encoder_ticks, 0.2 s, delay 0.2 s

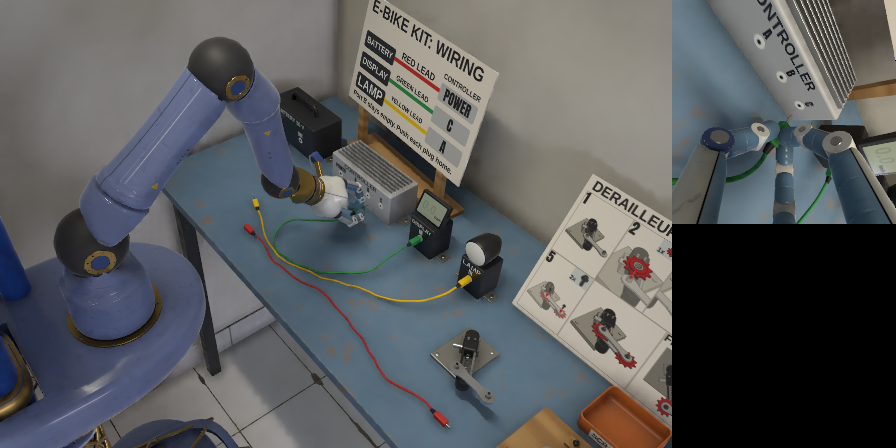R joints 10 40 14 125 15 -35 43, 613 3 907, 75 -4 -66, 28 -89 37, 3, tips 0 -14 145, 2 1 141, -10 7 145. Torso joints 576. Base. Camera -111 -826 1882, 46 57 -68, 79 -62 1
2165,2505,2208,3469,2221,1655,2540,3,0,-14,145,2,1,141,-10,7,145,576,0,0,2048

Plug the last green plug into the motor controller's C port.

2158,2543,2197,3420,2236,1664,2533,0,0,-3,140,1,2,140,0,-5,137,576,0,0,2048
